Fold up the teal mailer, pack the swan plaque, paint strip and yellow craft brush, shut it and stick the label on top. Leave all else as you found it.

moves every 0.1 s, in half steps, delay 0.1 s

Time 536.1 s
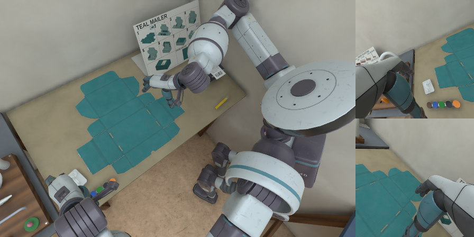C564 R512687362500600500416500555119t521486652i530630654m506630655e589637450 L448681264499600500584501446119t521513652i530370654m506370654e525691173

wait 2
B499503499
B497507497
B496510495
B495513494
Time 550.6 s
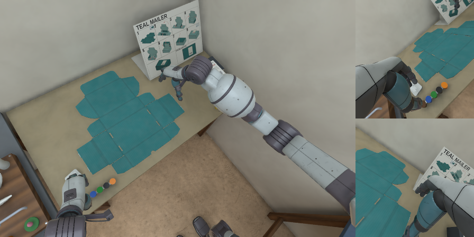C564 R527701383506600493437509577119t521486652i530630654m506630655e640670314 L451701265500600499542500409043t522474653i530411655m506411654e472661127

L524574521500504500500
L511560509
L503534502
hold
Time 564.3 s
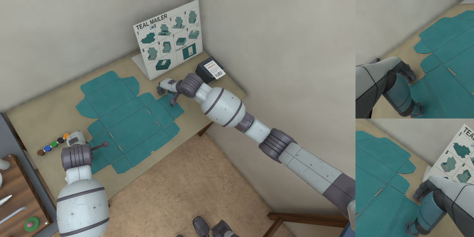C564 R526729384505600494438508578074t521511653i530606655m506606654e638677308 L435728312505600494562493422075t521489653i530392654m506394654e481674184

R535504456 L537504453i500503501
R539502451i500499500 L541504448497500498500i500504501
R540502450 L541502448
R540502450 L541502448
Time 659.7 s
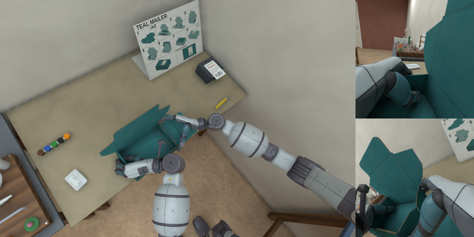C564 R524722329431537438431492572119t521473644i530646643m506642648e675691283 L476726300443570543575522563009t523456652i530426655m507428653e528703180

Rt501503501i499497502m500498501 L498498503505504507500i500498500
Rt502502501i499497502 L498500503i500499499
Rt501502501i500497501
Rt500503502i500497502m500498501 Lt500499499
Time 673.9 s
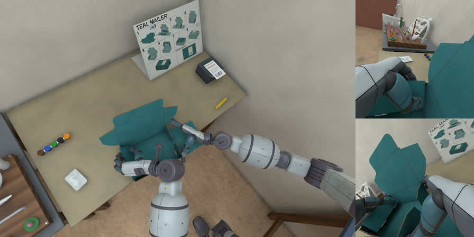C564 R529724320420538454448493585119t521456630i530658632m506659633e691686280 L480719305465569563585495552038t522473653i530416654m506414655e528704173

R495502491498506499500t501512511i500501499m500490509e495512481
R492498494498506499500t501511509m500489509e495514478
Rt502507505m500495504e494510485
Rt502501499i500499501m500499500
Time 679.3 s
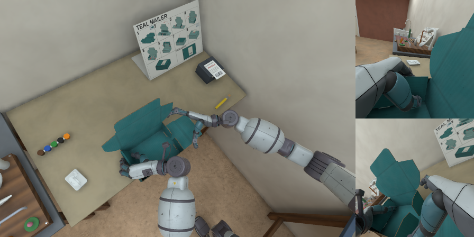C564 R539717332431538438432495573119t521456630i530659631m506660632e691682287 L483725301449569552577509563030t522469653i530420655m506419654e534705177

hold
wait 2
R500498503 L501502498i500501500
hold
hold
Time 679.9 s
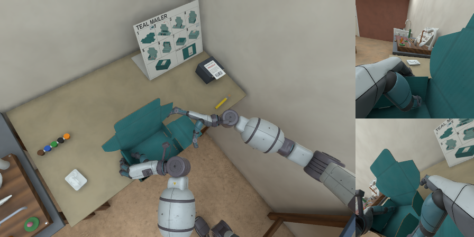C564 R539716332431538438432495573119t521456630i530659631m506660632e690682287 L483725301449569552577509563030t522470654i530420655m506419654e534705177

hold
Rt500500501i500499502
Rt501506507i500493509m500496504
Rt502514514i500485515m500487512
Rt500523517i500478517m500483515
Rt500523513i501477514m500482514
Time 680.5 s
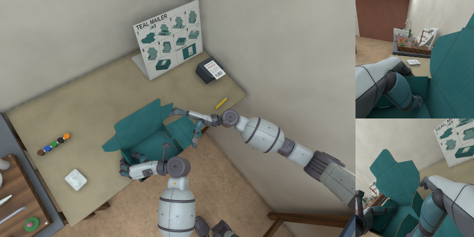C564 R539717332431538438432495573119t522462638i529654639m506655637e691682287 L483725301449569552577509563030t522470654i530420655m506419654e534705177

Rt501516508i501485508m500482511
Rt501508504i501490505
Rt499503501i500493503
Ri500494502
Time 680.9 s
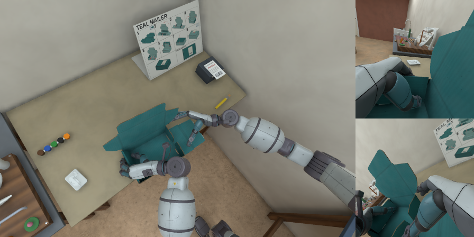C564 R539717332431538438432495573119t523486652i530633652m506632653e691682287 L483725301450569552577509563030t522470654i530421655m506419654e534705177

R498498496501500498500t499506501m500498500 L499500502502500501500
R502486478509502489500t500509501i501500500m500494500e535462530
R506472457518508481500t500511501i501501499m500491500e564418561
R507468452521508481500t500510501i500501500m500490501e563398575
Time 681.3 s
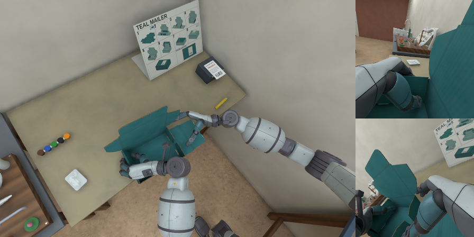C564 R539716331431541440433496574115t521492653i529628654m506628654e693679289 L483725301450569552577509563029t522470654i530421655m506419654e534705176

R508474458517506485500t500510500m500490500
R505480468513504487500t500511500m500490500
R504482470512504489500t500504500m500489500e514514476
R501476463515506484500t500504500m500501500
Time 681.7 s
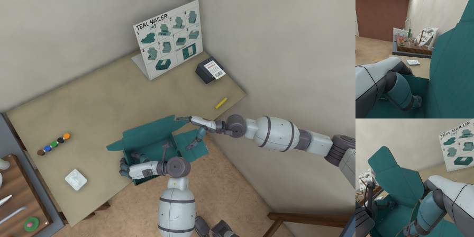C564 R541711323434556450436494577096t522506653i530630654m506615654e703664299 L483725301450569552577509563029t521470654i530421655m506419654e534705176

R503474454519506477500t500505500i500496501m500501500
R501472457517504472500t500508500i500493502m501500500
R495480461514498473500t500510500i500492502m501495500 L497502500
R489490466509492469500
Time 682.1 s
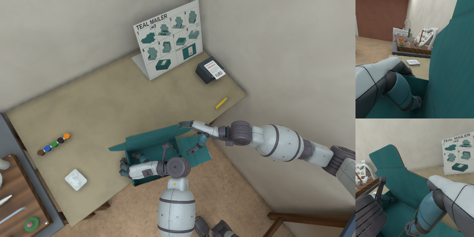C564 R542706314443572460439495579086t522514653i529624655m506616654e702673290 L483725301450569553578509562031t520471654i530421655m506418654e533705176

R485498468503488467500t500506500i500496501m500494500
R480504474499484466500t500504499i500496500m500495500
R477510474496480466500t500504499m500494500
R479516475495480468500t500501500
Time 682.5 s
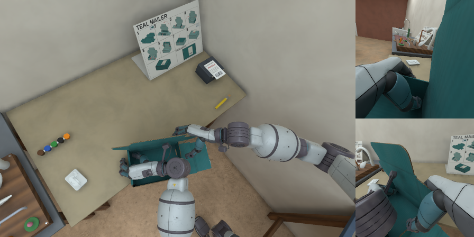C564 R540705309461582459434505575076t522521653i529621656m505613654e694673296 L483724301451569553578508562032t520472654i530421655m506418654e533705176

R477524477494484472500t500497500i501499500m501498500
R477538477493486479500
R479552478496488486500i501496501
R480570477495492491500
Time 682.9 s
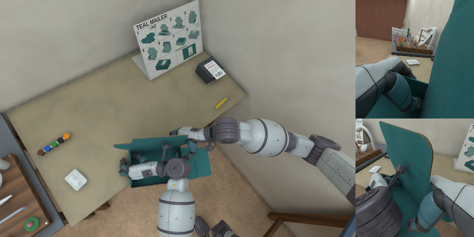C564 R536709306480587456430518569077t522519653i528624654m505611653e681674302 L483725300452569553579509561033t518473654i530421655m506417654e533704175

R478590473t500502500m500498501
R479598478t500503500i501493502m501495500
R491504508497498500500 L493506505498500499500
R492504507496498499500
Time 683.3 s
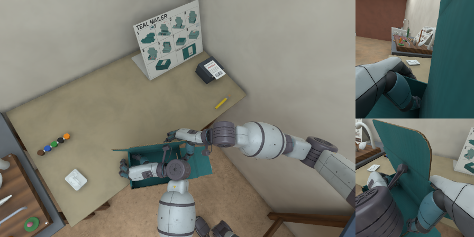C564 R535710306479589460430515570079t522520653i529625654m505613654e680675301 L483724299451569554579509561032t519471654i530421655m506418654e533704175

Rt500503500i501494501
Ri501497500
hold
hold
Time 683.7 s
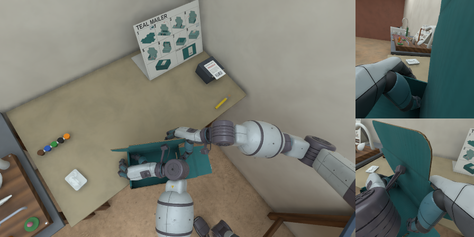C564 R534710307478589460431515571074t522521653i529620655m506609654e680676302 L482725300453571553580508559031t520471654i530421655m506418654e532705174

R498508496
hold
L500502503500500503500
L502502504499508504500
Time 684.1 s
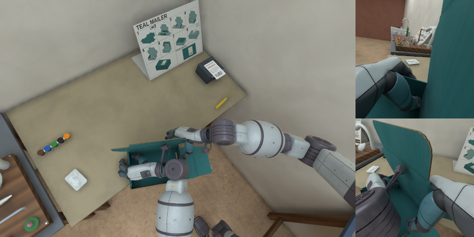C564 R534710307478589459431515570073t522521653i529620655m506609654e680675302 L482725300453570553580508560030t519470653i530421655m506418654e532705174

L502502501499516504500
L500502500498520506500
L498502499499522507500
Ri500498501 L498502499499524507500e464488459
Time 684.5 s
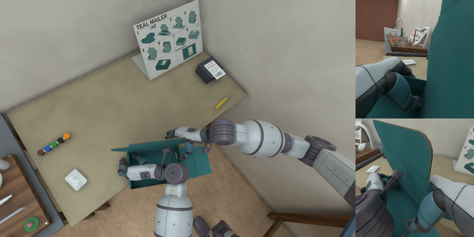C564 R534710307479589459431516570073t522521653i530620655m506609654e680675302 L483725300456570557585512551029t521469653i530421655m506419654e529704170

Rm500499500 L498504499498524506500t501498500i500495500m500497500
L500502500499524504500
L501504498499524504500
L500502497498524506500
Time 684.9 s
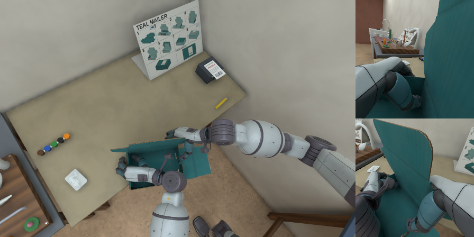C564 R534710307479589459430516570073t522521653i530620655m506608654e679675302 L483725301463568563592516536031t522468654i530417655m506417654e522702162

L498502499498524506500t499498499e459484465
L498502499499524504500
L498502499498522503500
hold
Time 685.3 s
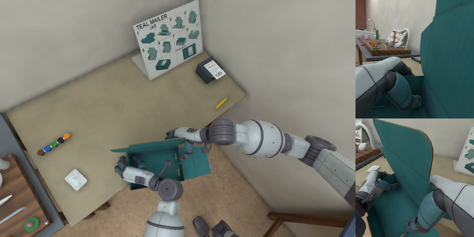C564 R534710307479589459430516570073t522521653i530620656m506608654e679675302 L483725301471568568596521520031t522468653i530416655m506416654e514699155

Lt499499500
Lt499499500
L497500500
hold
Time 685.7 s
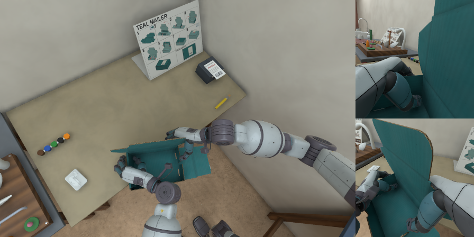C564 R534710307479589459430516570073t522521653i530620656m506608654e679675302 L484725300475568569597522514031t521467653i530416655m506416654e512698153

hold
L499502502t499499500
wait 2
L496502499i500501500
L494502498t501500500i500505500m500504500
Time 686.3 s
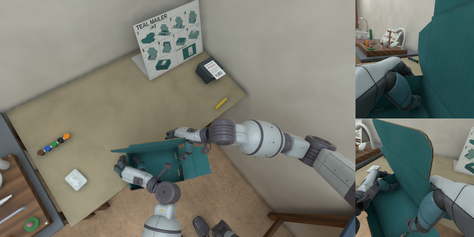C564 R534710307479589459430516570073t522521653i530620656m506608654e679675302 L484725301475568569597521514031t521468653i530416655m506416654e512698153

L495502496i500506500
L495502496i500506500m500505500
L495502496i500506500m500505500
L495502496t499499500i500506500m500505500
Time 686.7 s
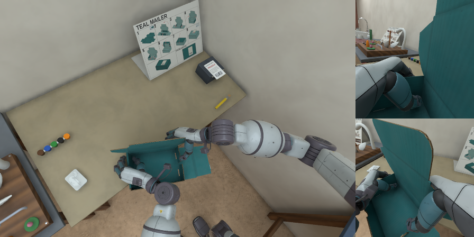C564 R534710307479589459430516570073t522521653i530620656m506608654e679675302 L483725300475568569597521514027t522469653i530422655m506420654e512698152

Li500506500m500505500
L497500500i500506500m500505500
L497500500i500506500m500505500
Li500502499m500505500
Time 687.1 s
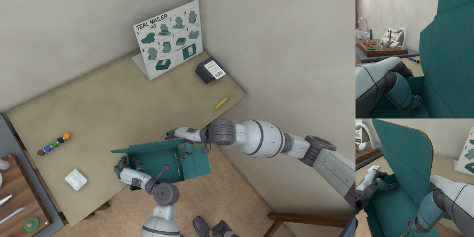C564 R534710307479589459430516570072t522521653i530619656m506608654e679675302 L482725299475568569597521514021t522469654i530429655m506427654e512698152

Ri499499500 L498500499m500505500
L498500499m500505500
Lt500493499i500503499m500500499
Lt501487497i500507498m500500498
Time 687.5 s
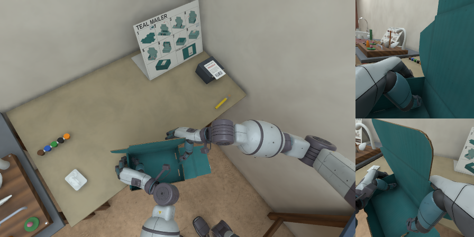C564 R534710307479589459430516570072t522521653i529619656m506608654e679675302 L482725299475568569597521514018t522470654i530431654m506433654e511697151

Lt501481496i500510497m500502498
Lt501484496i499511496
Ri501498500 Lt500491498
Lt501490498i499511496m501502500
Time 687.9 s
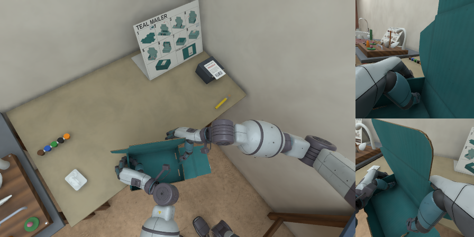C564 R534710307479589459430516570072t522521653i529618655m506608654e680675302 L482725299475568568597521514005t521460652i529434654m506435652e511697151

Lt501489497
L503500500t501488497i500513496m500503500
Lt501487496i500514495m500504499
hold
L502502501
hold
L503508502500500500500t501488497i499511496
L504518501500498500500t501489497i499510496
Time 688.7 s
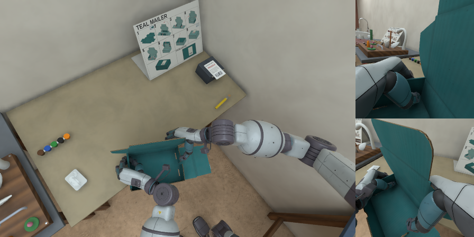C564 R534710307479589459430516570072t522521653i529618655m506608654e680675302 L482725299474568569597521515004t522460652i530434655m506437653e511697151

L504526501t501490498m500502499
Ri500498501 L504532501t500489497m500501499
L504536501t499490497i500510496
L502534501
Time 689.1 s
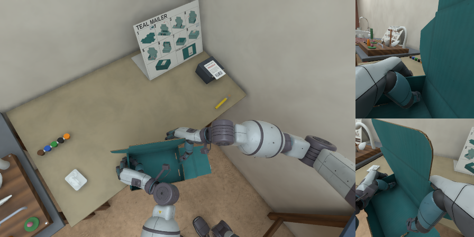C564 R534710306479589459430516570072t522521653i529619656m506608654e679675302 L482727299476570567597520514004t524458652i530432655m506435654e513698152

L500532503505498507500t498493498i500511496
L500532503
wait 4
Rt500502500 L500528503t498485495i498516494m500506498
L500524503t500475490i498523490m500509496
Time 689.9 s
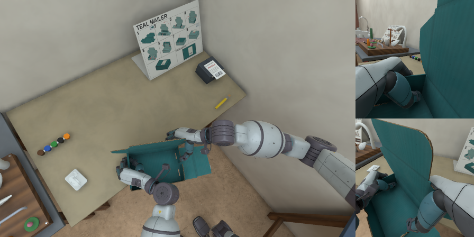C564 R534710306479589459430516570072t522521653i529619656m506608654e679675302 L482727299476571567597520514004t525457652i531432655m506434653e513698152

L500520503t500473490i498524490m500510496
Li500524490m500511496
L500520503t500473489i500524489
L500518503
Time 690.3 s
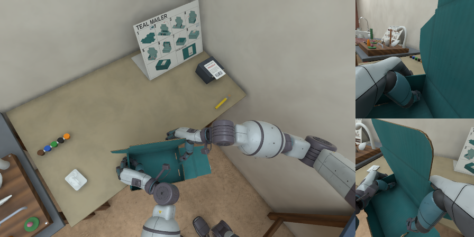C564 R534710306479589459430516570072t523521653i529619656m506608654e680675302 L482727299475570567597520514002t525457652i531433655m505436653e513698152

hold
L500520503
hold
hold
R498502503500500500500
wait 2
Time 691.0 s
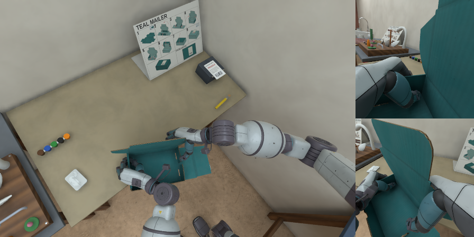C564 R534710307478589459431515571071t523521653i529618656m506608654e680675301 L482727299475570567597521514002t525457652i529433655m505436654e513698152

Rt499502500
L500520503
R500504500500498497500t500501500
R500506500t500499500i500501500 L502522504
R500506500500498497500m500501500
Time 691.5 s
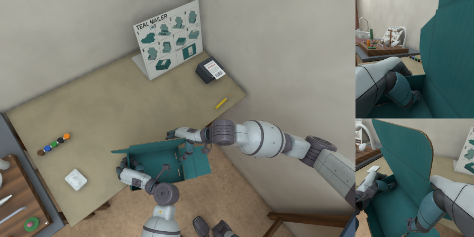C564 R534709307479589459430516570072t523521653i529618656m506608654e680675301 L482727299475570567597521514002t525457652i529433655m505436654e513698152

Rt500499500i500501500 L502524504
Ri500501500m500502500
Rt500499500i500502500m500503500
Rt499493500i500505499m500506500
R497506500t498483500i500507498m500509500
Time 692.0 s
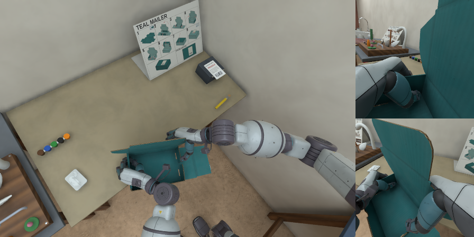C564 R535710306479589459430516570077t524518653i529621656m506610654e680675302 L482727299475570567597521514002t525457652i529433655m505436654e513698152

Rt498475500m500510501
Rt498475498i501504499m500510500
Rt498480496m500505500
Ri501502500
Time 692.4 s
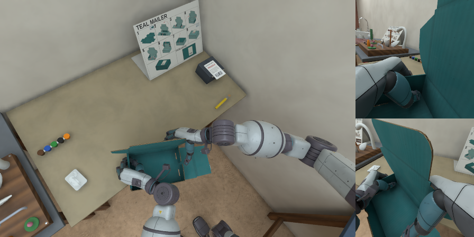C564 R535710306479589459430516570118t522488652i530629654m506623654e680675302 L482727299475570567597521514002t525457652i529433655m505436654e513698152

Rt499496499i500501500
Rt499502501
R499498502t499505502
R499490502t500507502
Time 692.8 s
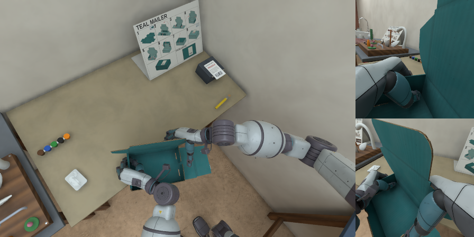C564 R535710306479589459430516570119t521480649i530629654m506624654e680675302 L482727299475570567597521514002t525457652i529433655m505436654e513698152

R497480500t500508503
R497472500t500508502
R500484500t500506502 L500522503
R499496502
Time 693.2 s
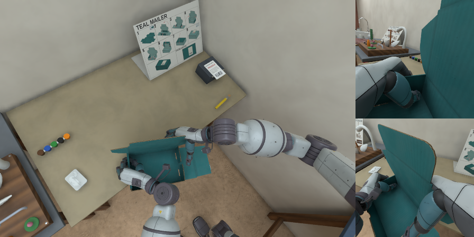C564 R534706306479589459430516570117t521489652i530630654m506624654e679674303 L482727299475570567597521514002t525457652i529433655m505436653e513698152

R498502503498500499500
R498502503
Ri500499500
R502478507i500498501
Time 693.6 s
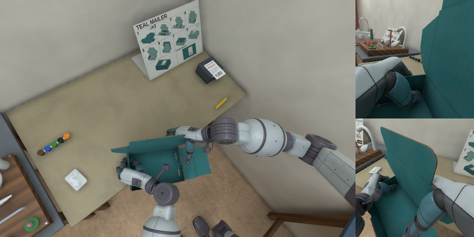C564 R534705306480589458430517569114t521492654i530630654m506624654e679674303 L482727299475570567597521514002t525457652i529433655m505436653e513698152

R506446515i500498501
R509430517507504501500i500498501
R513440513513508503500i500497501
R515456504520512503500i500497500 L500524503
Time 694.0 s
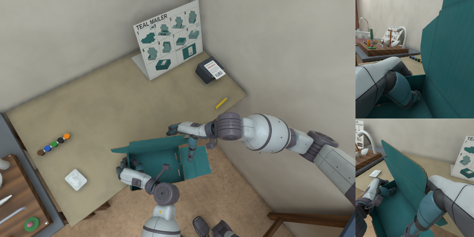C564 R536695308479589460431515571113t521492654i530627654m506624654e679671306 L482727299475570567597521514002t525457652i529433655m505436653e513698152

R517466501528514504500
R518470499527518501500
R519470502523520500500
R520464511512524497500
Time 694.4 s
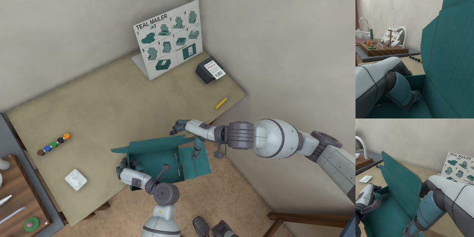C564 R540686309473594481440498580111t521492654i530624654m506624654e682671304 L482727299475570567597521514002t525457652i529433655m505436653e513698152

R523460516502526491500e478496515
R525454523493528487500
R524452527488528483500
R517466521490520487500
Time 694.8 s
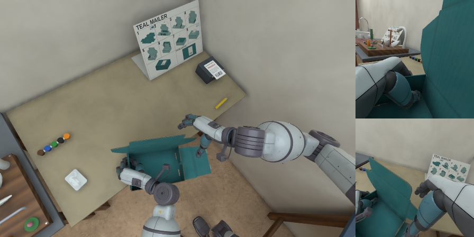C564 R545678312474596487454499589111t521492654i530624654m506624654e679671307 L482727299475570567597521514002t525457652i529433655m505436653e513698152

R507486511495510493500
hold
hold
hold
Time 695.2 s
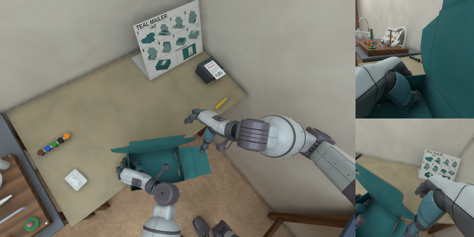C564 R548673314478596485463506593111t521492654i530624654m506624654e674670309 L482727299475570567597521514002t525457652i529433655m505436653e513698152

hold
hold
R495504506
hold
R495504503
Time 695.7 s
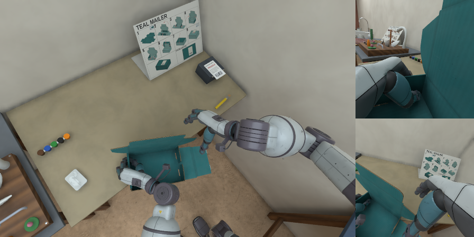C564 R548673314478596485463506593111t521492654i530624654m506624654e674670309 L482727299475570567597521514002t525457652i529433655m505436653e513698152

hold
hold
L500522503
L500516503t500474490i500523490m502509496
L500510503
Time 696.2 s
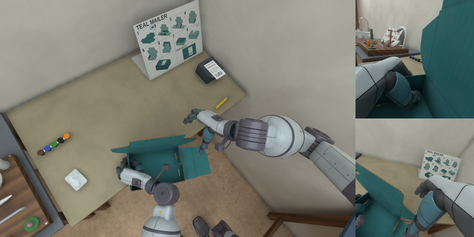C564 R547674315478596485463506593111t521492654i530624654m506624654e674670309 L482727299475570567597521514002t525457652i529433655m505436653e513698152

L502506504
L501504506
L500504503505498504500
L499504502503496502500
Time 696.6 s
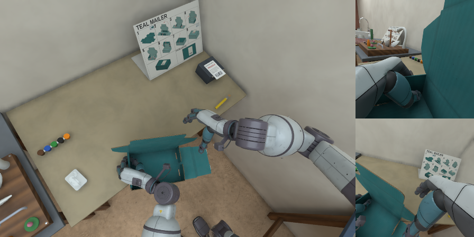C564 R547673315478596485463506593111t521492654i530624654m506624654e674670309 L482727299474569567597521515002t526457652i531433655m507436654e514699152

L499506502503492502500
L499506504502488501500
L501506506499484502500
L499506507499482502500
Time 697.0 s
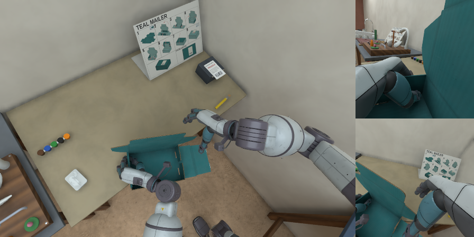C564 R547673315478596485463506593111t521492654i530624654m506624654e674670309 L482727300471569566596521521002t525457652i531434655m507436654e516700154

L499508507499480502500
L499508507499476502500
L499506507499476502500
L501506508499474502500
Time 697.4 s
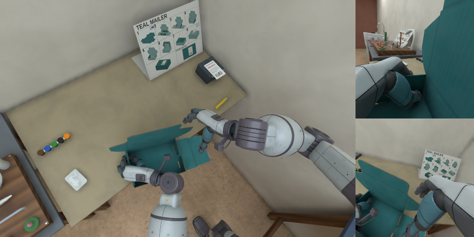C564 R547673315478596485463506593111t521492654i530624654m506624654e674670309 L481727301462570560592521534002t525457652i531433655m507435654e522702162

L498504509499474502500
L500504510499476502500
L498504509499478502500t500474490i498522490
L499506507499480502500
